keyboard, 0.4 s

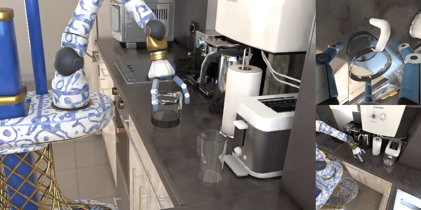R 38 419 1047, 17 95 -27, 51 -32 -80, 129, tips 0 -73 147, 63 36 147, -63 36 147. Camera 495, 1 38 93, 100 -2 0

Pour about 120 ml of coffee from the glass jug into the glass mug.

> f24 x32 thumb 0 6 0 index -13 -8 0 middle 13 -8 0
